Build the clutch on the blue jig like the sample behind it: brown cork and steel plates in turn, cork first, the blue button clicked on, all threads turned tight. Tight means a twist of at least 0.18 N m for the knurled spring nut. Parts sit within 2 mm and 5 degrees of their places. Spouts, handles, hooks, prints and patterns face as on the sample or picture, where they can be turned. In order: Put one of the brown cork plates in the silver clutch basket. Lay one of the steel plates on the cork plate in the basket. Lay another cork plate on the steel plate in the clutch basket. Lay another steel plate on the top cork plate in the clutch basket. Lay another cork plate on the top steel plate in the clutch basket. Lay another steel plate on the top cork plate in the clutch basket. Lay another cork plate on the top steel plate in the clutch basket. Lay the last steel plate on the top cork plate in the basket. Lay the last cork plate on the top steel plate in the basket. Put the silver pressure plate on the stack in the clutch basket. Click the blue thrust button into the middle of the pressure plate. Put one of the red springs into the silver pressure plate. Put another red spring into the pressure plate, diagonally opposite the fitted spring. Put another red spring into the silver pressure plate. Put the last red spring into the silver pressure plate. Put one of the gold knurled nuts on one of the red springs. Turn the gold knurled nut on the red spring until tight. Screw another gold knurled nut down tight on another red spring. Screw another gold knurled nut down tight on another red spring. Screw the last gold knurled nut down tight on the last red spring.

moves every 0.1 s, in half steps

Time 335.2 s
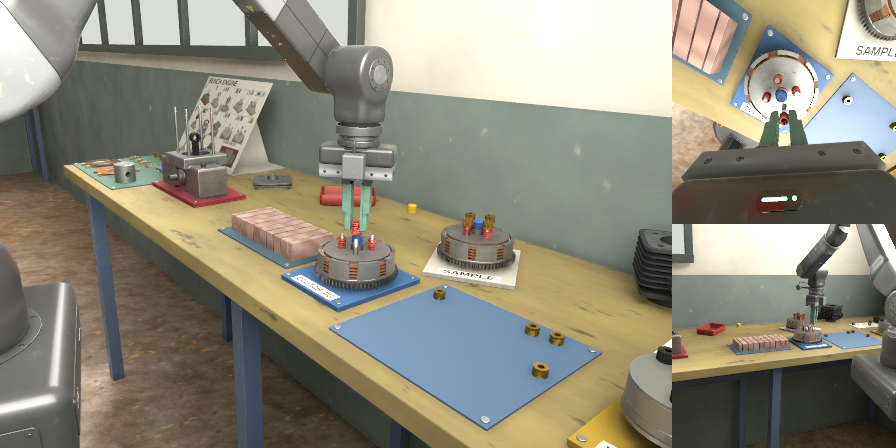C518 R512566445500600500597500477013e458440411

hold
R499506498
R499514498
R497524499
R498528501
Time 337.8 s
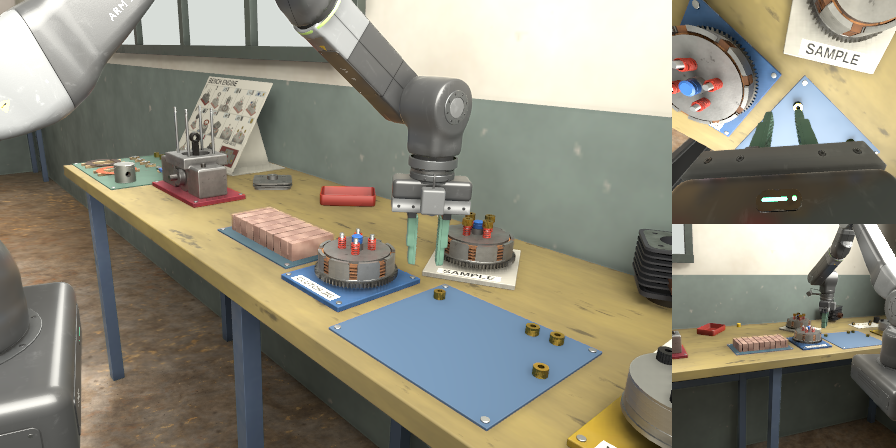C518 R540577435499600500600501493030e476453409

R546540479499492498500
R516536492
R502520499
hold
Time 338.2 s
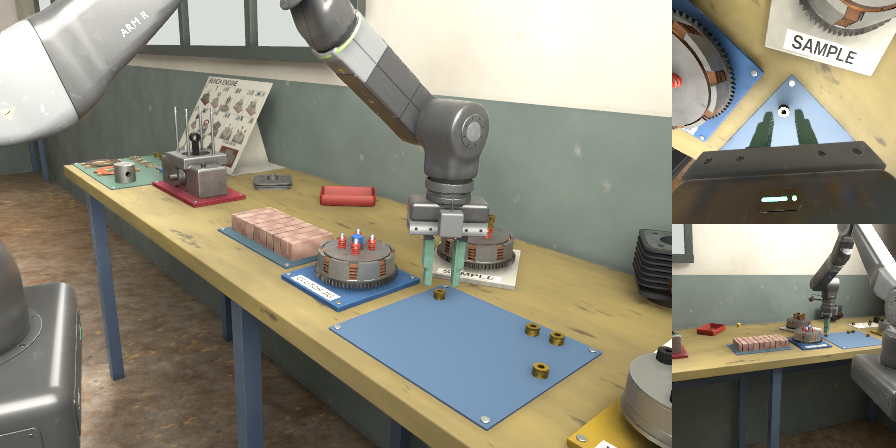C518 R544583433500600500600500496030e482460410

R499498498
hold
hold
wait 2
R497510499
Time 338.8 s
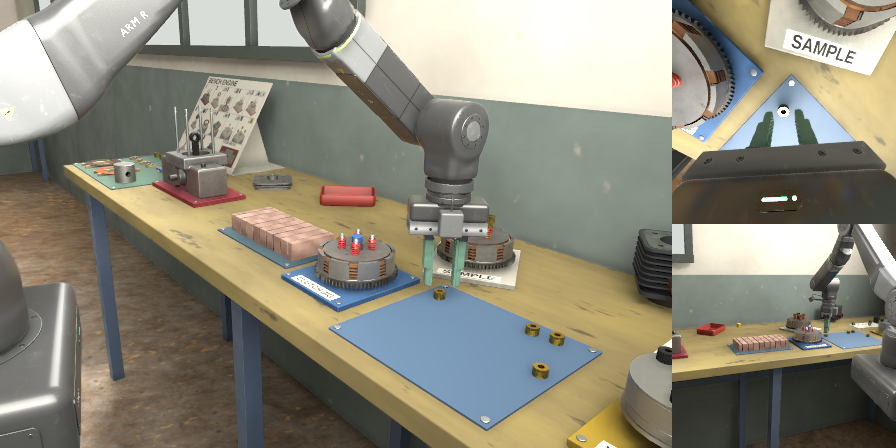C518 R544583433500600500600500496030e482459410

R497520499
R497524499
R500520500
R500512500
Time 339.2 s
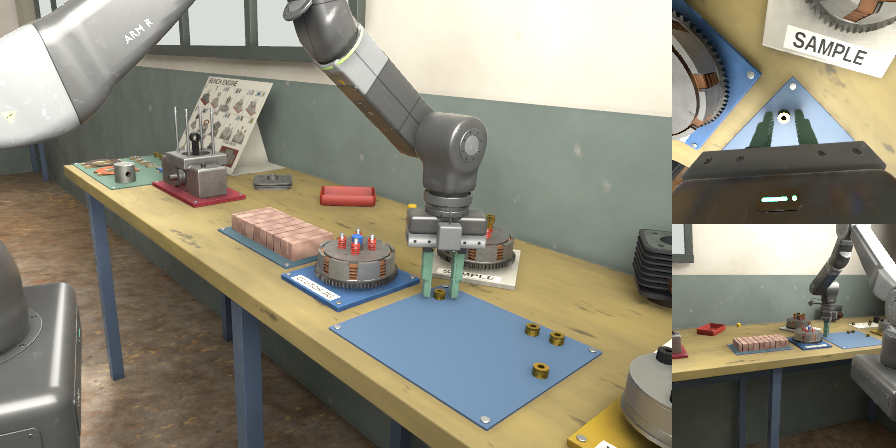C518 R544589433500600500600500496030e484462411

R499504498
hold
hold
R497498499500500500470
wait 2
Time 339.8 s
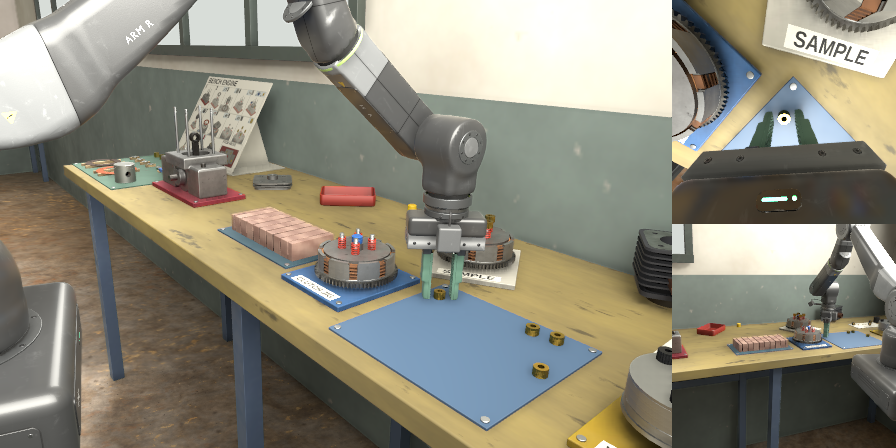C518 R544589433500600500600500496030e484463411

hold
hold
hold
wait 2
R500480500
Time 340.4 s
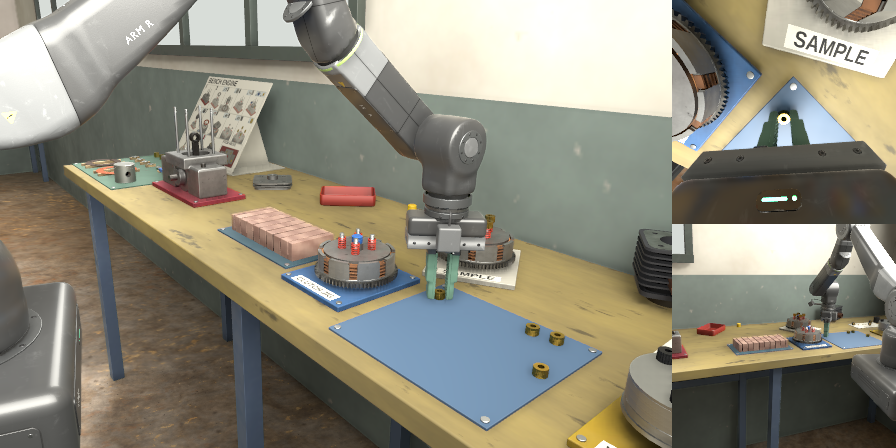C518 R544589433500600500600500496016e484463411

R496458502
R482434514502496499500
R463424528500492500500
R442430545500490500500
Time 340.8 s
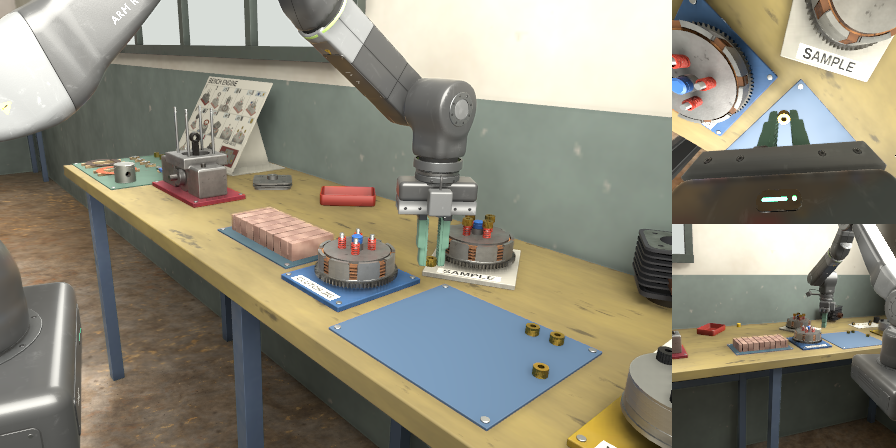C518 R539575437500600500600500499016e478454410

R428446557500488500500
R422458559500486500500
R422460562501486502500
R423464561501486502500
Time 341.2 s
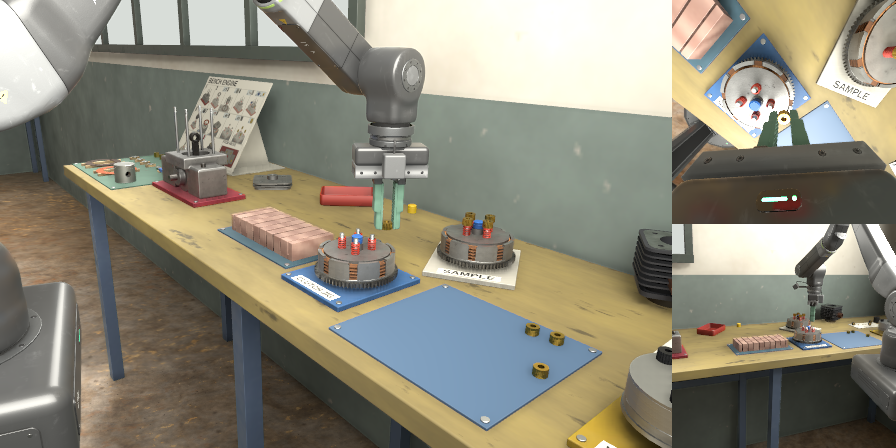C518 R522566451500600500600500509016e465446413

R428474557500488500500
R451502536500492500500
R477524516
R495524503
